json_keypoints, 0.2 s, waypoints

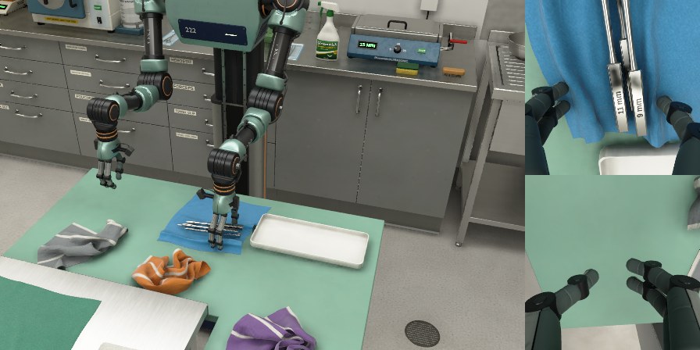R 496 -188 933, 1 0 -100, 100 0 1, 31, tips 0 -24 145, 12 24 147, -12 24 146. L 549 197 868, 1 0 -100, -100 8 -1, 101, tips 0 61 146, 12 -57 146, -12 -57 146. Base. Camera 1707 677 1884, -80 -26 -55, -31 95 1
{"right": {"points": [495.4, -188.2, 1052.8, 470.7, -188.1, 932.6, 521.7, -188.0, 933.0], "thumb": [0.0, -24.5, 145.4], "index": [11.5, 23.6, 146.6], "middle": [-11.5, 23.7, 146.4]}, "left": {"points": [548.2, 197.6, 987.6, 489.1, 202.1, 867.0, 609.4, 192.7, 868.1], "thumb": [0.0, 60.5, 145.7], "index": [11.5, -57.1, 146.5], "middle": [-11.5, -57.4, 146.4]}, "base": [0.0, 0.0, 0.000]}

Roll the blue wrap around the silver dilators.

{"right": {"points": [495.3, -188.2, 1052.8, 470.2, -188.0, 932.6, 522.0, -187.9, 932.9], "thumb": [0.0, -24.8, 145.5], "index": [11.5, 24.3, 146.6], "middle": [-11.5, 24.0, 146.5]}, "left": {"points": [547.4, 196.7, 989.4, 497.4, 200.1, 868.6, 601.4, 192.8, 870.3], "thumb": [0.0, 54.5, 145.7], "index": [11.5, -45.1, 146.5], "middle": [-11.5, -45.4, 146.4]}}
